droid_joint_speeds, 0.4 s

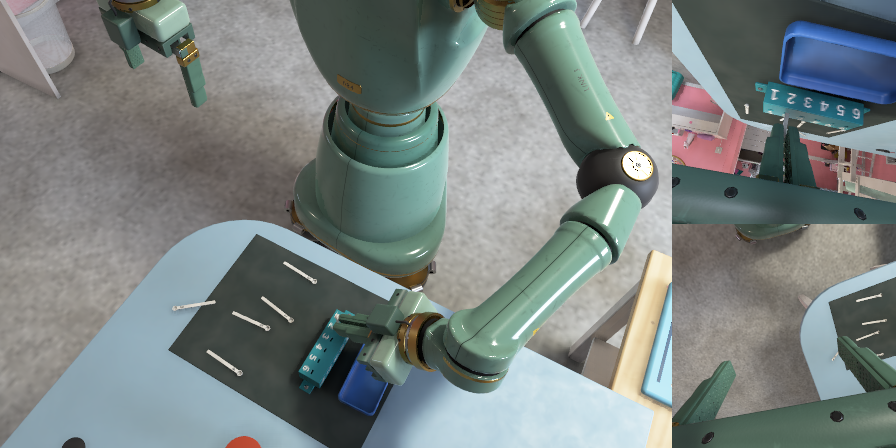R joints 135 16 -98 85 -99 113 -149, 518 -44 271, 0 0 -100, 0 100 0, 110. L joints 73 60 -64 74 152 -84 -58, 582 305 56, 10 -78 -62, 99 14 0, 4. Torso joints 193. Camera 822 470 771, -43 -33 -84, -61 80 0

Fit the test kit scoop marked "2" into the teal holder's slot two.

[0.00, 0.00, 0.00, 0.00, 0.00, 0.00, 0.00, 0.00, -0.03, -0.02, 0.00, -0.03, -0.01, 0.01, -0.04, 1.00, 0.000]
